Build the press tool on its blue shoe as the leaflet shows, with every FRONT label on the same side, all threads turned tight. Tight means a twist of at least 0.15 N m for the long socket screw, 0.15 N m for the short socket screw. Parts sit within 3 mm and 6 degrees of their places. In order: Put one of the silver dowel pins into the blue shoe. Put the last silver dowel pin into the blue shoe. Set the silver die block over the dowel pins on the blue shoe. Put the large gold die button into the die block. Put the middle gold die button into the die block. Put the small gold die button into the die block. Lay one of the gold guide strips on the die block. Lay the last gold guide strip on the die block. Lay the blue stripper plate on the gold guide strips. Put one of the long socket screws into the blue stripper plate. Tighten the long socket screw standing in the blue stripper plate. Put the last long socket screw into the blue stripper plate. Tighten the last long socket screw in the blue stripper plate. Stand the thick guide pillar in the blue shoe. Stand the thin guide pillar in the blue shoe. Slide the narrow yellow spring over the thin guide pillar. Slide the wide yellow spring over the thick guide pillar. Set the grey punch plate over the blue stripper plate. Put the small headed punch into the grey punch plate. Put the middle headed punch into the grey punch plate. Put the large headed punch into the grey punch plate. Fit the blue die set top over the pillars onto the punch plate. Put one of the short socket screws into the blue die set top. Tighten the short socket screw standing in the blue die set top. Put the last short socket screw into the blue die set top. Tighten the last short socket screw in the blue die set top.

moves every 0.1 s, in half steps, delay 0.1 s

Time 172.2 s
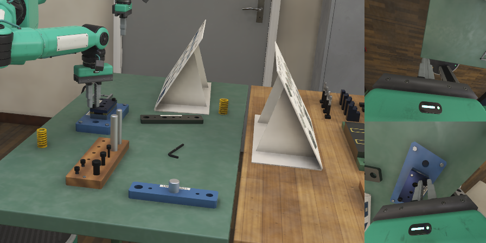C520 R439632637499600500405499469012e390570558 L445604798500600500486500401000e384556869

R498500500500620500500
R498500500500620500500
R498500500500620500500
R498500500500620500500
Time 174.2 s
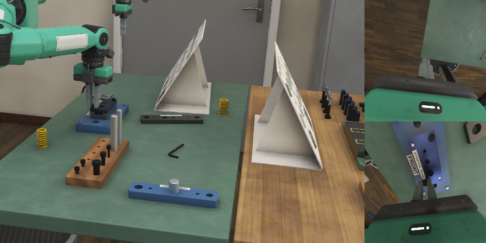C520 R439632636500600500597501474020e390569558 L445604798500600500486500401000e384556869

hold
R498498500500482500500
R498498500500448500500
R498498500500416500500
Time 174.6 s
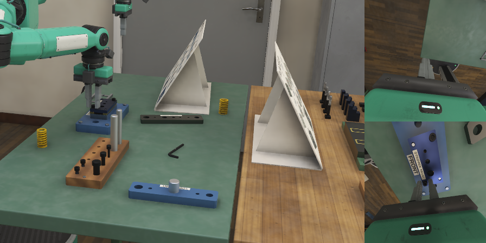C520 R439632636499600500599501484018e390570558 L445604798500600500486500401000e384556869

R498498502500394500500
R498498502500384498500
R498498500500380498500
R498498500500380500500
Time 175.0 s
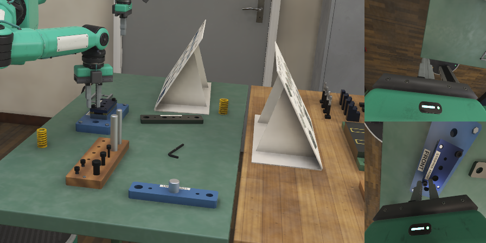C520 R439632637500600500582500558018e390570558 L445604798500600500486500401000e384556869

R498498500500380500500
R500498500502380500500
R498498500502380500500
R498498500500380498500
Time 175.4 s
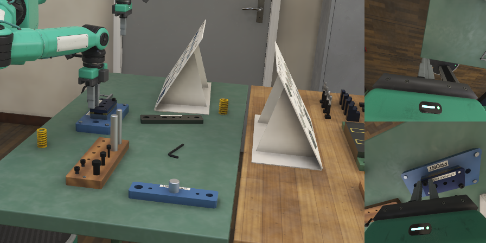C520 R439632636499600500507500600018e390570558 L445604798500600500486500401000e384556869

R498498500500380498500
R498498500500380500500
R498500500500380500500
R498500500502380500500
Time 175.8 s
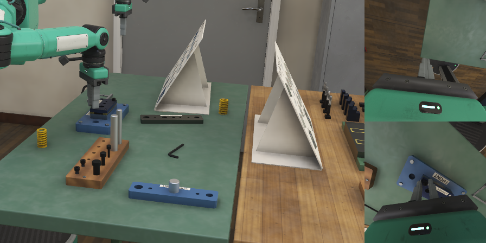C520 R439632636499600500428500569018e390570558 L445604798500600500486500401000e384556869

R498498500502380500500
R498498500500380500500
R498498502500380500500e508496500
R498498502500380500500
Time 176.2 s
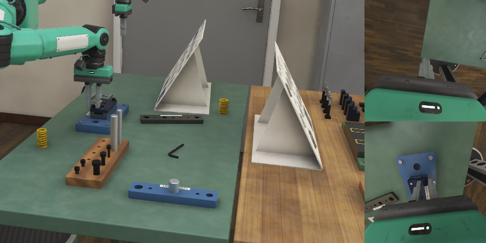C520 R439632636499600500401499488018e390570559 L445604798500600500486500401000e384556869

R498498500502380498500
R496500500502380500500
R498498500500380500500
R500498500500380500500
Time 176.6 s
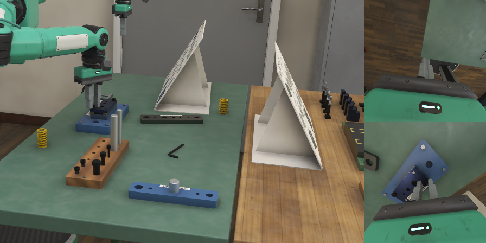C520 R439632637499600500446500416018e390569558 L445604798500600500486500401000e384556869

R498498500500380500500
R498498500500386500500
R498498500500400498500
R498498500500430500500
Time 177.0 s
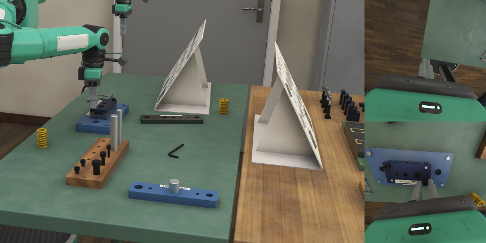C520 R439632637499600500527500404018e390569558 L445604798500600500486500401000e384556869

R498498500500466500500
hold
hold
hold
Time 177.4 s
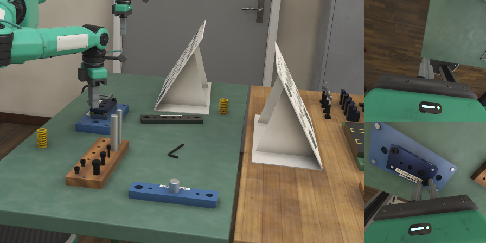C520 R439632637499600500549500413018e390569559 L445604798500600500486500401000e384556869

R498498500500500500482
hold
hold
hold
R498500500500520500500
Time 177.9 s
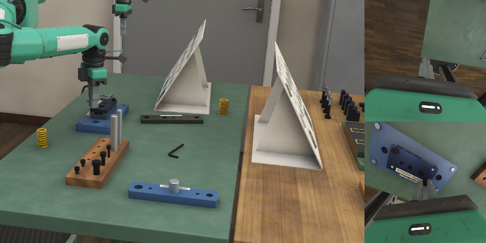C520 R439632637499600500549500413012e390569559 L445604798500600500486500401000e384556869

R498500500500554500500
R498500500500584500500
R498500500498606500500
R498500500498616500500
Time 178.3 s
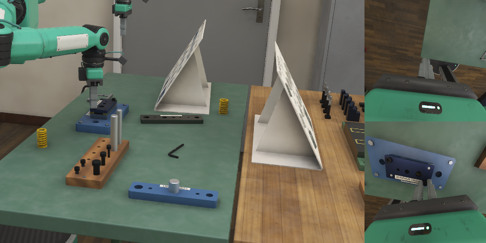C520 R439632637499600500506500400012e390570559 L445604798500600500486500401000e384556869

R498500500500620500500
R498500500500620500500
R498500500500620500500
R498500500500620500500
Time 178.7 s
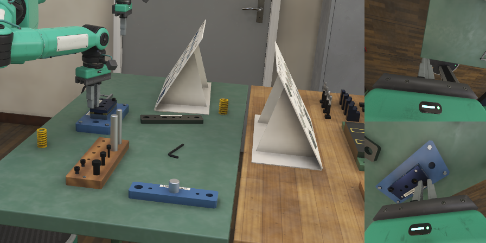C520 R439632636499600500427499431012e390570558 L445604798500600500486500401000e384556869

R498500500500620500500
R498500500498620500500
R498500500498620500500
R498500500500620500500
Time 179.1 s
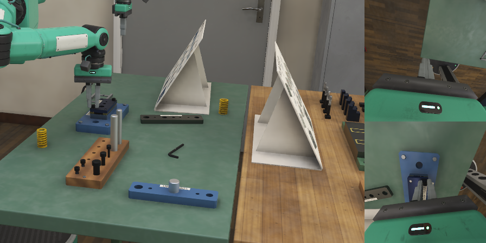C520 R439632636499600500401499513012e390570558 L445604798500600500486500401000e384556869

R498500500500620500500
R500500500500620500500
R500500500500620500500
R500500500500620500500
